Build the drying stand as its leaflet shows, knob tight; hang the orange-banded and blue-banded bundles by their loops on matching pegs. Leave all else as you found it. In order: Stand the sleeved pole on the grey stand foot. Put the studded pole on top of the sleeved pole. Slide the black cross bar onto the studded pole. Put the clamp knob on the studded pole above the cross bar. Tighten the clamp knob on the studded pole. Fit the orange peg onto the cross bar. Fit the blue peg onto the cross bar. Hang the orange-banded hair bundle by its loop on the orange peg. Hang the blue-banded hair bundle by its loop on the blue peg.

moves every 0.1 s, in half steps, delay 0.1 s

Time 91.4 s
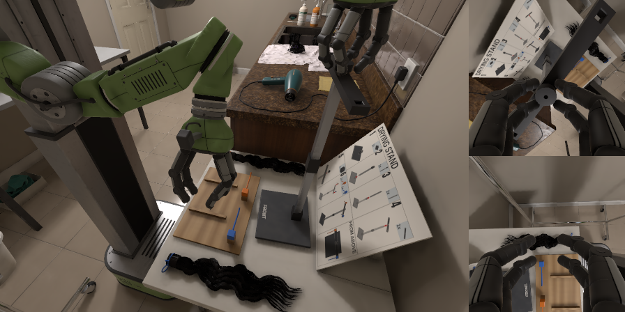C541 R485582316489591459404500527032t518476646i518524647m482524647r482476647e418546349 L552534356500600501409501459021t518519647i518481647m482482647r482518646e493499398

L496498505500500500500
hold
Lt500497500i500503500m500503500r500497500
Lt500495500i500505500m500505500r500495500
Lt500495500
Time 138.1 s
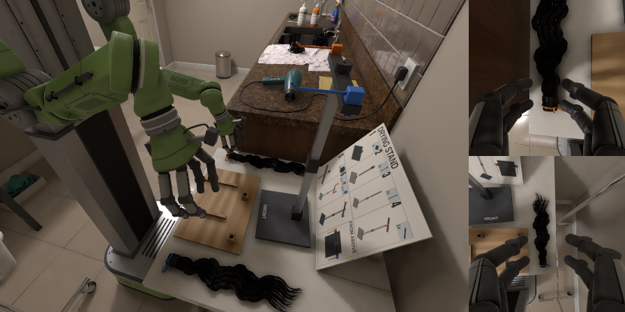C541 R482587316532592477473485405054t518465647i518535647m482535647r482464647e394551353 L502643433538593504472515405041t519529647i518471647m482471647r482529647e408562452

R421568518495504503500
R425564516496502505500
R434556516496500505500
R447544511496502502500
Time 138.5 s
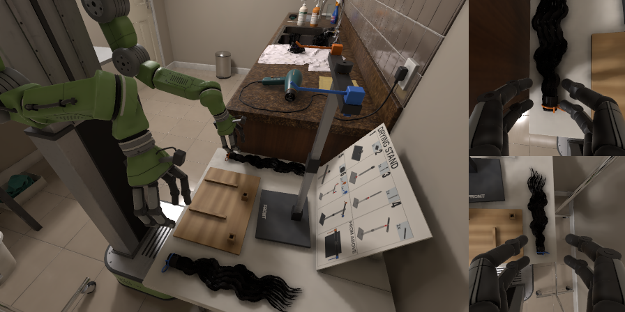C541 R465602320529592473472481406054t518465647i518535647m482535647r482464647e375552358 L502643433538593504472515405041t519529647i518471647m482471647r482529647e408562452

R462534509498502501500
R479518504
R494506501
hold
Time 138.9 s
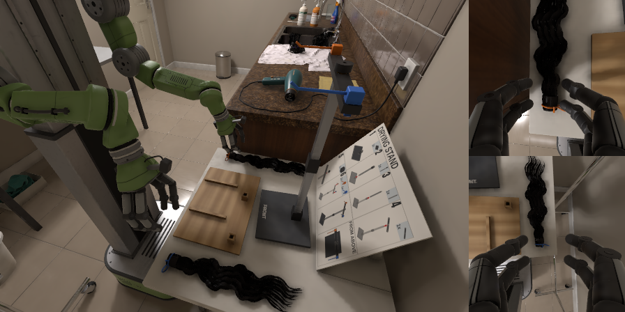C541 R458607322528591471471479406054t518465647i518535647m482535647r482464647e366551360 L502643433538592504472515405041t519529647i518471647m482471647r482529647e408562452

Re504550495 Le493528504
Re504550495
hold
hold
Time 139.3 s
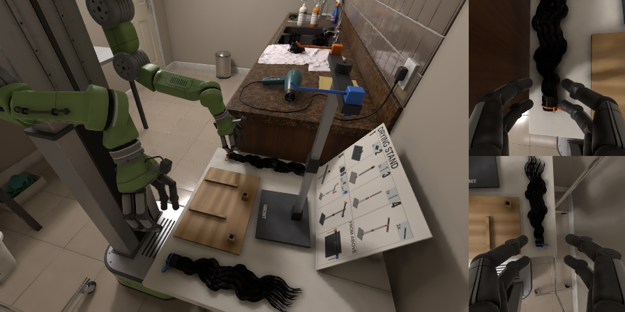C541 R458608322528592471471479406054t518465647i518535647m482535647r482464647e366551360 L502643433538592503472515405041t519529647i518471647m482471647r482529647e407566452

hold
hold
L502500499
L504500498
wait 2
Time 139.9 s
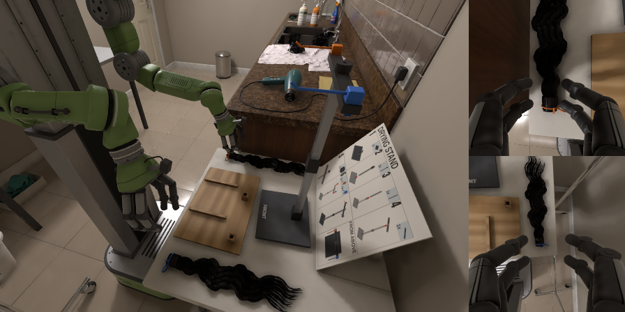C541 R458608322528592471471479406054t518465647i518535647m482535647r482464647e366551360 L503643433538593504472515405041t519529647i518471647m482471647r482529647e407566452

hold
L498516501
L498532501502500499500
L497540499
L497544499
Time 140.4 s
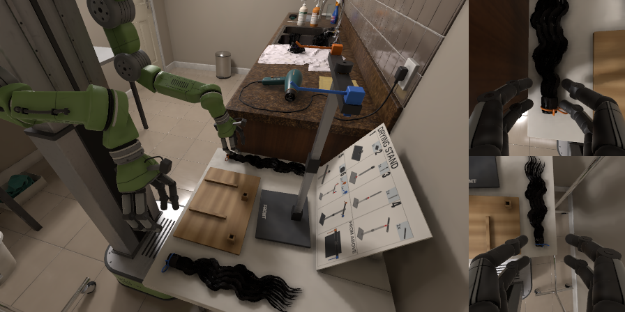C541 R458608322528592471471479406054t518465647i518535647m482535647r482464647e366551360 L502646433538592504472516405041t519529647i518471647m482471647r482529647e408566452

L498540501
L498528501
L498514501
hold
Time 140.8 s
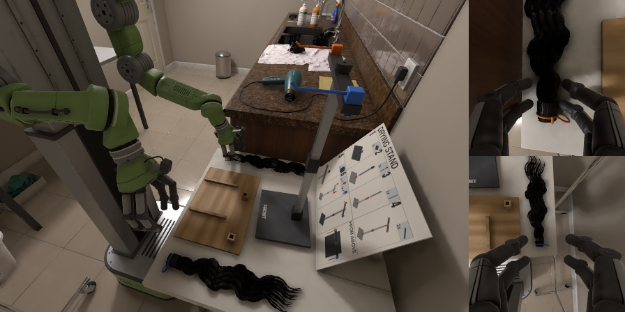C541 R458608322528592471471479406054t518465647i518535647m482535647r482464647e366551360 L502655433538592504472516405041t519529647i518471647m482471647r482529647e410568451

hold
hold
Lm500510501r500490501
Lm500519494r500481494
Lm500519494r500481494
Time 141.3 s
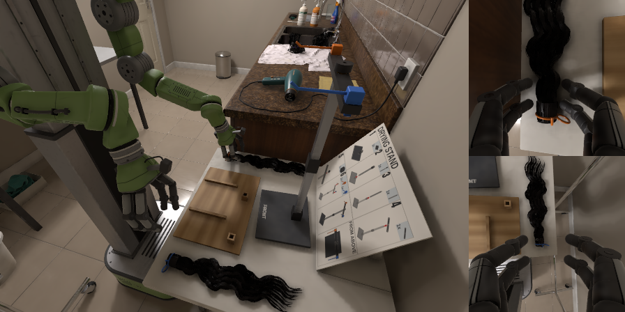C541 R458608322528592471471479406054t518465647i518535647m482535647r482464647e366551360 L502655433538592504472516405041t519529647i518471647m482472647r482528647e410568451

Lm500519493r500481493
Lm500519493r500481493
hold
hold
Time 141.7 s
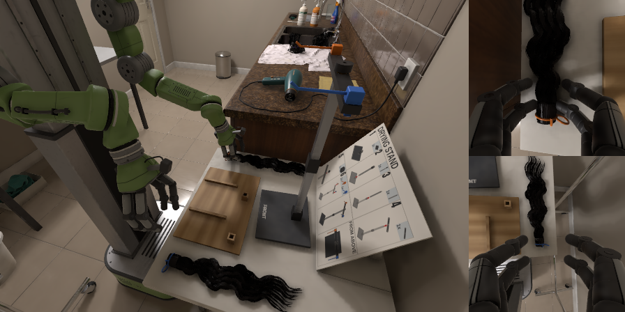C541 R458608322528592471471479406054t518465647i518535647m482535647r482464647e366551360 L502655433538592504472516405041t519529647i518471647m482479646r482521646e410568451

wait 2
L500474500
L502444499
R498498501 L508422494496496500500
L516410487492494502500
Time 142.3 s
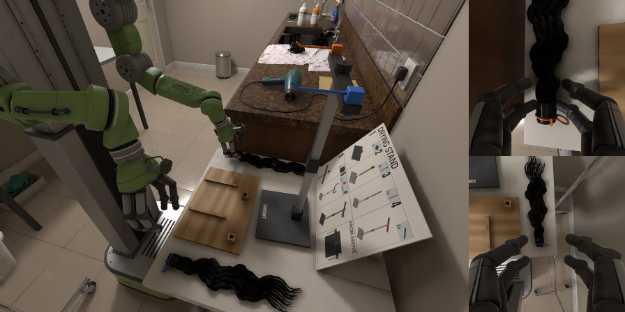C541 R458608322528592471471479406054t518465647i518535647m482535647r482464647e366551360 L502649433538592504472516405041t519529647i518471647m482479646r482521646e409567452

L527404482488490504500
L536406477484488504500
L540408473482486505500
L540408473482486505500
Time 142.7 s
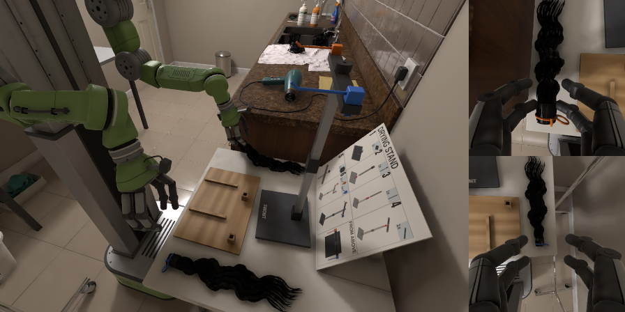C541 R458607322528592471471479406054t518465647i518535647m482535647r482464647e366551360 L507629429537593498478507403041t519529647i518471647m482479646r482521646e411565450

L540406473482486505500
L538406474482486505500
L535406475482486505500
L530404475482486505500
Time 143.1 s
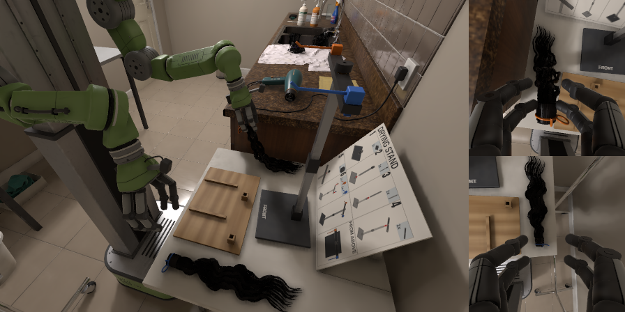C541 R458607322528592471471479406054t518465647i518535647m482535647r482464647e366551360 L516609422535593489489493401041t519529647i518471647m482479646r482521646e421563447

L526404476479486504500
L522402477479486504500
L519402479482486505500
L514400479482486505500
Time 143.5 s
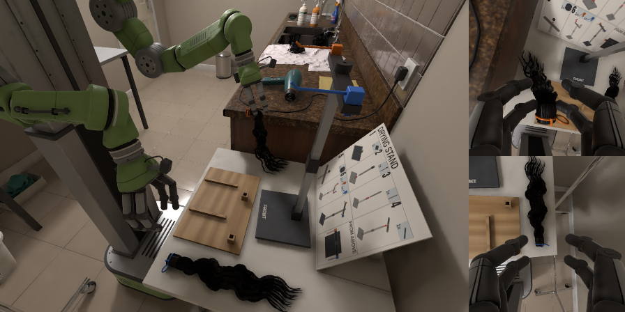C541 R458607322528592471471479406054t518465647i518535647m482535647r482464647e366551360 L522588417534592479500478402041t519529647i518471647m482479646r482521646e431560445

L508400480480486506500
L504400482479486504500
L502398481479486504500
L502398481480486506500
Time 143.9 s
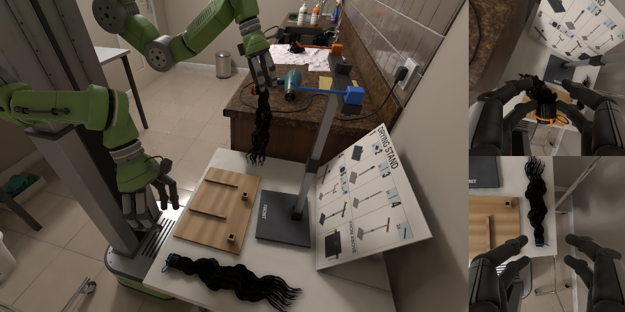C541 R458607322528592471471479406054t518465647i518535647m482535647r482464647e366551360 L524566412534589470511465407041t519529647i518471647m482479646r482521646e441554443

L504400482480486506500
L511404481481486503500
L529420478486490503500
L545438479490494503500
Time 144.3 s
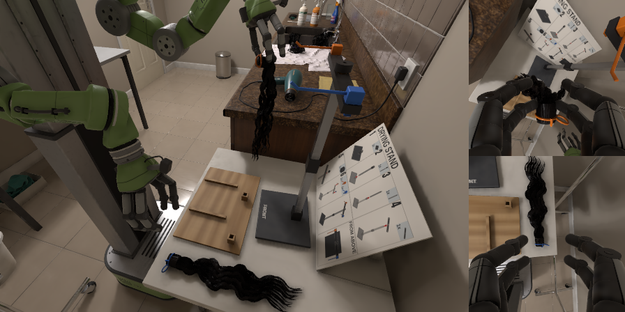C541 R458607322528592471471479406054t518465647i518535647m482535647r482464647e366551360 L526544408535585461522452415041t519529647i518471647m482479646r482521646e450544442

R500500500 L548460484494496501500
L541478488
L523490493
hold
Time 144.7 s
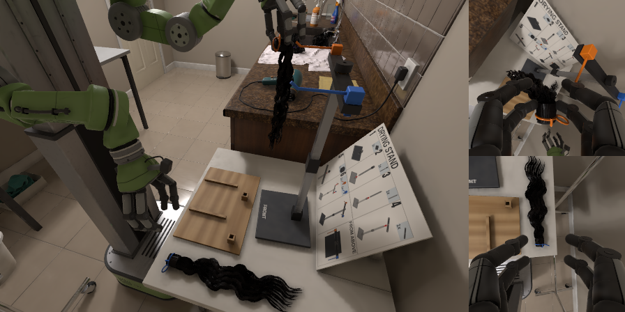C541 R458608322528592471471479406054t518465647i518535647m482535647r482464647e366551360 L536534404534584458526449418041t519529647i518471647m482479646r482521646e462537439

hold
hold
hold
hold
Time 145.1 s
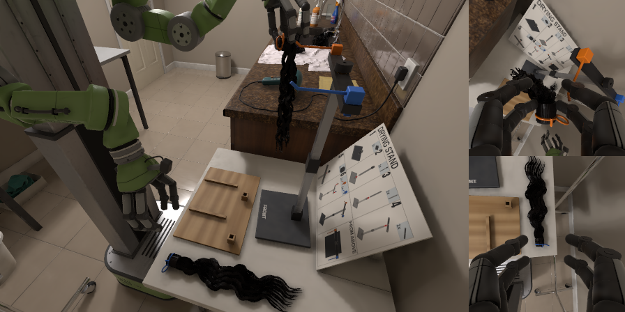C541 R458607322528592471471479406054t518465647i518535647m482535647r482464647e366550360 L536534403535584458526449418041t519529647i518471647m482479646r482521646e463537439

hold
hold
hold
hold
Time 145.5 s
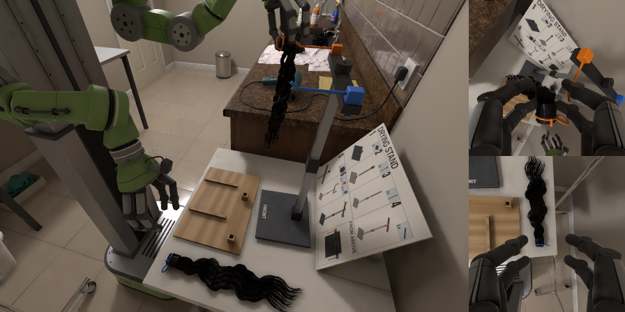C541 R458608322528592471471479406054t518465647i518535647m482535647r482464647e366551360 L537534403535584458526449418041t519529647i518471647m482479646r482521646e463537439

hold
L508498498499498498500
L520500494500498496500
L523500493500498496500
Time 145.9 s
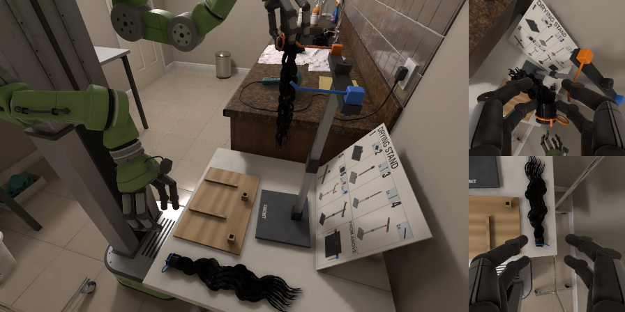C541 R458607322528592471471479406054t518465647i518535647m482535647r482464647e366551360 L537534403535584458526448418041t519529647i518471647m482479646r482521646e463537439

L523500493500498496500
L521502493
L521504496499498498500
L519506497499496498500
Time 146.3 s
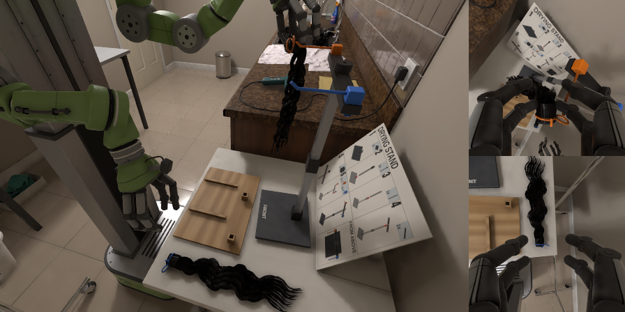C541 R458608322528592471471479406054t518465647i518535647m482535647r482464647e366551360 L543535401538583459525448418041t519529647i518471647m482479646r482521646e467538438

L519508497
L520508499501498497500
L521506498501496497500
L517502498
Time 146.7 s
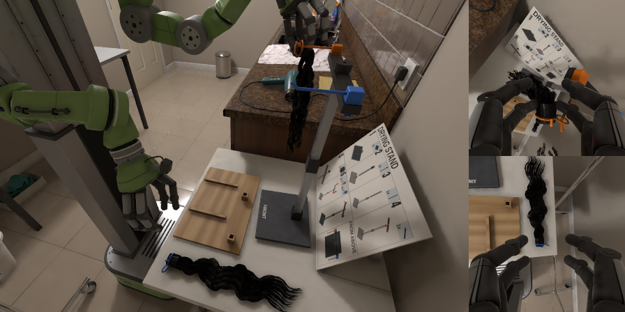C541 R458608322528592471471479406054t518465647i518535647m482535647r482464647e366551360 L548537401539583460526448419041t519529647i518471647m482479646r482521646e470539437

L512502498
L504500500
hold
hold
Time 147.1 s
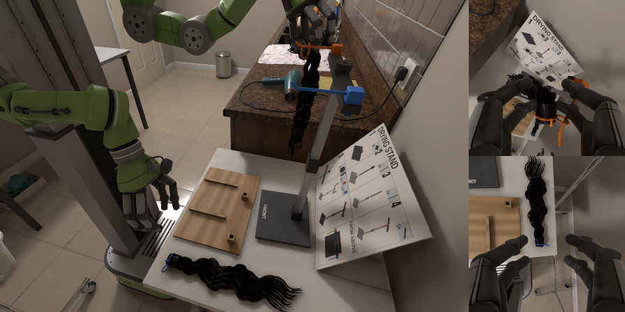C541 R458608322528592471471479406054t518465647i518535647m482535647r482464647e366551360 L552538400540583460527448419041t519529647i518471647m482479646r482521646e472539436

hold
hold
hold
hold
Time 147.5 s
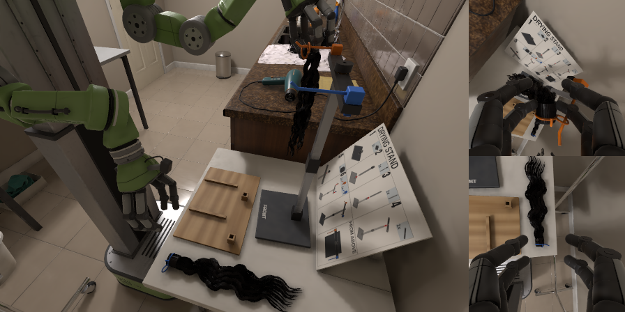C541 R458607322528592471471479406054t518465647i518535647m482535647r482464647e366550360 L551538400540582460527448419041t519529647i518471647m482479646r482521646e472539436

L496498500
hold
hold
hold
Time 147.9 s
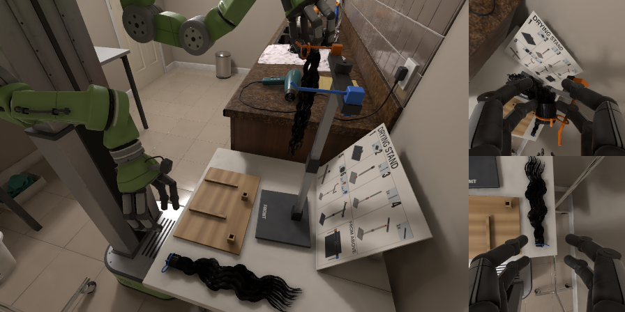C541 R458608322528592471471479406054t518465647i518535647m482535647r482464647e366551360 L551538400540582460527448419041t519529647i518471647m482479646r482521646e471539436

hold
hold
hold
hold
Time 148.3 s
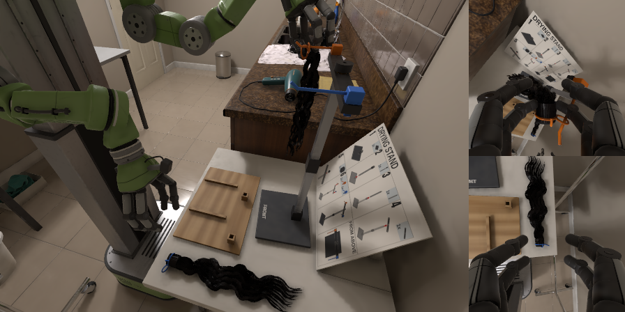C541 R458607322528592471471479406054t518465647i518535647m482535647r482464647e366551360 L551538400540582460527448419041t519529647i518471647m482479646r482521646e471539436

hold
Lt500499500i500501500m500505498r500496498
Lm500488500r500512500
Lm500488499r500512499
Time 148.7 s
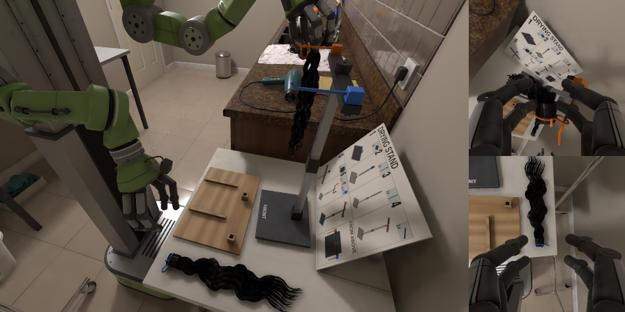C541 R458607322528592471471479406054t518465647i518535647m482535647r482464647e366551360 L551538400540582460527448419041t519528647i518471647m482479646r482521646e471539436

Lm500488499r500513499
Lm500496500r500506500
Lm500502501r500501502
Lm500505501r500495503
